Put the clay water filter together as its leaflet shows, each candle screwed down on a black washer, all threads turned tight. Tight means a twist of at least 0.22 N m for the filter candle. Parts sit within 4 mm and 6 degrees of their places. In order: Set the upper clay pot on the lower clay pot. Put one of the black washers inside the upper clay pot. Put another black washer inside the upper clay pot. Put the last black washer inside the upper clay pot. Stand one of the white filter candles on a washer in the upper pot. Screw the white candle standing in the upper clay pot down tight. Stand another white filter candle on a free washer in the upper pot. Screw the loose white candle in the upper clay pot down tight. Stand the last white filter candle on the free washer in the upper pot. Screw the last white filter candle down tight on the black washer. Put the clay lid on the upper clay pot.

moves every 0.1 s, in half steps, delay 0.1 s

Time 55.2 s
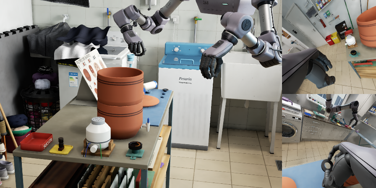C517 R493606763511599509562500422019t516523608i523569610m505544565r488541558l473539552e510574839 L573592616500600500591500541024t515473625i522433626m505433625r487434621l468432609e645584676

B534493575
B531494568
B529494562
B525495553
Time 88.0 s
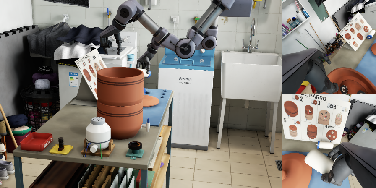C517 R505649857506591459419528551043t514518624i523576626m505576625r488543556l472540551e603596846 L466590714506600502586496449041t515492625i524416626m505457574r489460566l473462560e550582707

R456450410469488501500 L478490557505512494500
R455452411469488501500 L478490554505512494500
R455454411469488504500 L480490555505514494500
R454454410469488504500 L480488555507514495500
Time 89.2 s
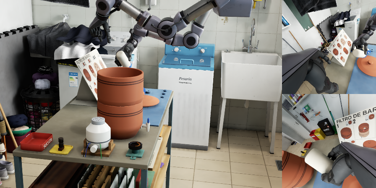C517 R476618795518542411409540500043t516518624i523576626m505576625r488543556l472540551e569591825 L453582751523597510566492425041t515492625i524416626m505457574r489460566l473462560e530560730

R441462416461494505500 L485486549509512495500
R442462419461496505500 L488488544508510493500
R446466432469498504500 L489488540507510495500
R451472446478498503500 L490488535505510497500
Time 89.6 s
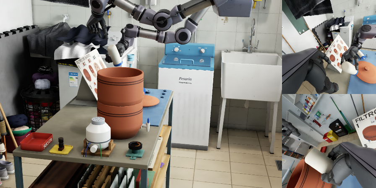C517 R464609777522516404408535485043t516518624i523576626m505576625r488543556l472540551e556582820 L450579762529595514558493419041t515492625i524416626m505457574r489460566l473462560e525550732

R471486472489500501500 L494494521504504498500
R489496491
hold
hold
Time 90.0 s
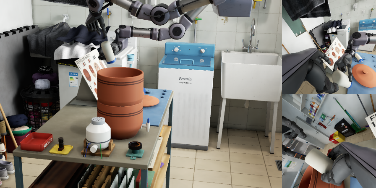C517 R459606772522509403407533482043t515518624i523576626m505576625r488543556l472540551e552579819 L449578766531594515556495417041t515492625i524416626m505457574r489460566l473462560e524548733

L498498499
hold
L503512500
L509534502503500500500
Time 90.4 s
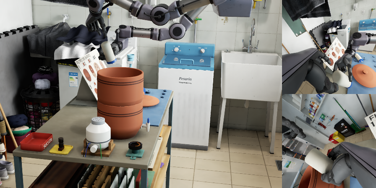C517 R458606772522509403407533482043t516518624i523576626m505576625r488543556l472540551e552579819 L449578766531594515556495417041t515492625i524416626m505457574r489460566l473462560e524548733

L513550505504498501500
L515550507
L513540505t500496500i500503500
L509530505t500493500i500507500
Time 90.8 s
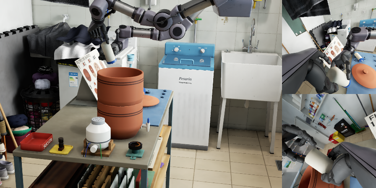C517 R459606772522509403407533482043t516518624i523576626m505576625r488543556l472540551e552579819 L452587767530594517557496418041t515492625i524416626m505457574r489460566l473462560e528554733

Rt503538487 L505518504t500490500i499510500
L503508502t500490500i499511500
L500502500t500492500i499511500
Lt500496499i499507499m500500499r500500499
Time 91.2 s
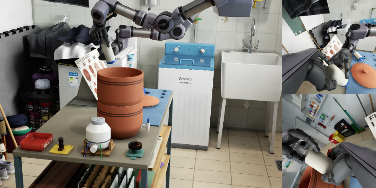C517 R459606772522509403407533482043t514518624i523576626m505576625r488543556l472540551e552579819 L453591767530594517557497418028t515484625i523425626m505457574r489460566l473462560e529557734

Lt501481496i498520494m500500497r500500497l500500498
Lt503467490i498532487
Lt503463488i497534486m500500497r500500497l500500497
Lt504460487i497537485m500500497r500500497
Lt505461487m500500497r500500497l500500498
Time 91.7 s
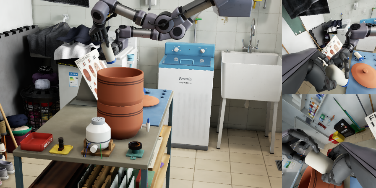C517 R458606772522509403407533483043t514518624i523576626m505576625r488543556l472540551e552579819 L453591767530594517557497418026t514483624i523427625m505457571r489460563l473462557e529557734

Lm500500497r500500497l500500498
Lm500500497r500499497l500500498
Rt502520495i499489498m500490497
R500500503t500499500i500499500m500499500 Lm500500497r500499497l500499498
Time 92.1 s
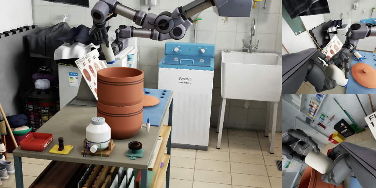C517 R458606772521509403407533483043t514518624i523576626m505576625r488543556l472540551e552579819 L453591767530594517557497418026t514482624i523427625m505456567r488459559l473462554e529557734

Ri500501500m500501500
R499498504
Rt500501500i500501500m500501500 Lm500499498r500499499l500499498
R499498504t500500499m500501500
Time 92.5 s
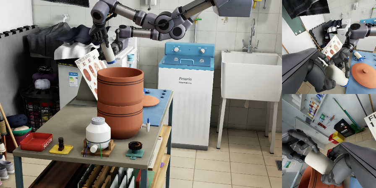C517 R458606772522509403407533482048t514516625i523578626m505578626r488543556l472540551e552579820 L453591767530594517557497418026t512482624i523427625m505456564r488458556l473461553e529557734

R495498519t500496500i500504500m500504500
R489496547t500492500i501508500m500508500r500498504l500499504
R490492571t500491500i501511499m500510499r500499505l501497505 Lt510462488l500499500
R497488582503500502500i501507500m500507500r500499505l501498506
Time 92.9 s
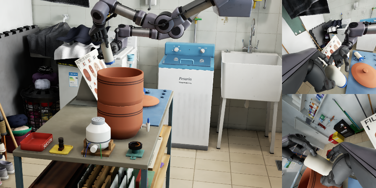C517 R457605781522509403407533482063t514509624i524587626m505586625r488542559l473538554e550578825 L453591767530594517557497418026t511482624i523427625m505455563r488457556l472460551e529557734

R510486587515496510500t501497500i500501500m500502500r500499505l500499505 L501490486500490497500
R524478595534488522500m500499500r500499505 L503476457497470498500
R532474599546484529500m500498500r500499504 L507470429492452497500
R536474600552484531500i500499500 L515470413491440495500
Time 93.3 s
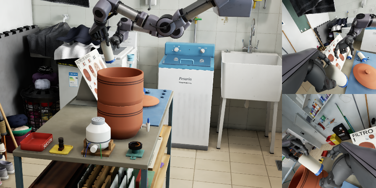C517 R461601801525533409404524482067t515506624i524588626m505588625r489541565l473538559e553580836 L454587759528594520572494431026t513482624i523427625m505455563r488457556l472460551e533563731

R537476598552484531500 L516474406490438497500
R539476596553484529500 L518478405487440497500
R540478598555484528500 L518480405484442498500
R543480597554486525500 L521480402483442499500
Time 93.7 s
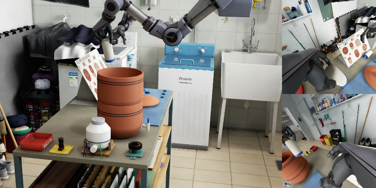C517 R469597824522571433403510478067t515506624i524587626m505587625r489540566l473538559e560582846 L457582739519595523595488470026t513482624i523427625m505455563r488457556l472460551e540573726

R543482595551488522500 L518482405482444501500
R546482597554488522500 L520484404478442503500
R544484596554490522500 L520486404476442504500
R547486593554492522500 L520488406474444507500
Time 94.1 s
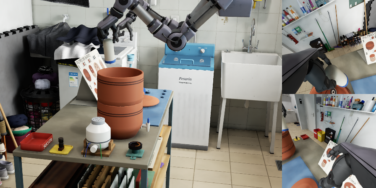C517 R478595845512594467404503474067t515506624i524587626m505587625r489540566l473538559e568583856 L461579718509598515599489513026t514482624i523427625m505455563r488457556l472460551e544577723

R545488586551494520500 L519490411474448507500
R539492574544496515500 L517494427477456507500
R526496551531498509500 L510496449482470506500t509461487
R511498524515500504500 L503498477
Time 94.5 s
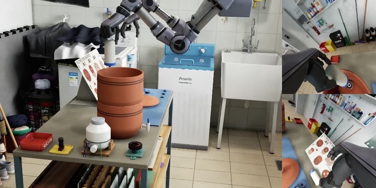C517 R486593862501600499404500471067t515506624i524587626m505587625r489540566l473538559e578584865 L465577702500600501589499545027t514483624i523427625m505455563r488457556l472460551e548580722

hold
hold
hold
hold
hold
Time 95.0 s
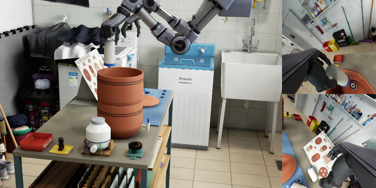C517 R486593863500600500404501471067t515506624i524587626m505587625r489540566l473538559e579584865 L465577702500600500589500546027t516483624i523427625m505455563r488457556l472460551e548580722

R498500499
hold
Lt505461487
hold
hold
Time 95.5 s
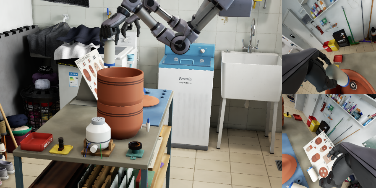C517 R486593863501600500404501471067t515506624i524587626m505587625r489540566l473538559e578584865 L465577702500600500589500546027t516483624i523427625m505455563r488457556l472460551e548580722

L500528500500474500500
L500556503500448500500
L503566505501428498500
L502560504501410498500
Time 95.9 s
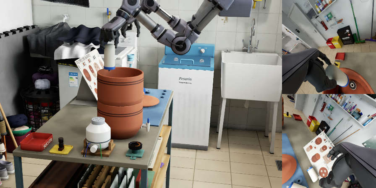C517 R486593863501600500404501471067t515506624i524587626m505587625r489540566l473538559e578584865 L465585702500600500575500566027t515483624i523427625m505455563r488457556l472460551e550581728

L499558504498402499500
L501558506498408499500
L503562502498428499500
L503564500498448499500
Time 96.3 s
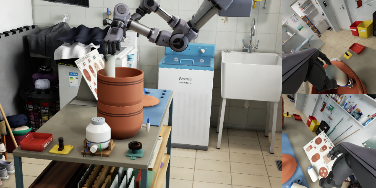C517 R486593863500600500404501471067t515506624i524587626m505587625r489540566l473538559e578584865 L465598703501600501517499599027t515483624i523427625m505455563r488457556l472460551e545577731

L500562500500474500500
L500556500
L500542500
L500532500
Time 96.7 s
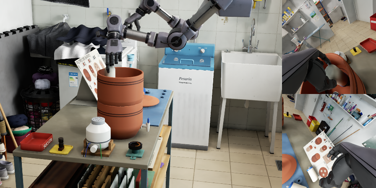C517 R486593863501600500404501471067t515506624i524587626m505587625r489540566l473538559e578584865 L466611703502600500500500600027t515483624i523427625m505455563r488457556l472460551e545577730

L498522499
L500516500
L500508500
hold
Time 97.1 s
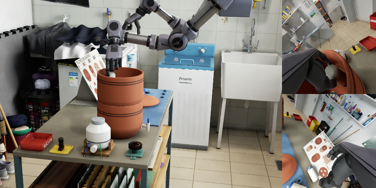C517 R486593863500600500404501471067t515506624i524587626m505587625r489540566l473538559e578584865 L465616703501600500501500600026t515482624i523426626m505455563r488457556l472460551e546578730

hold
L500502503
L500504503
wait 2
L500502500500522500500
L498502499500548500500
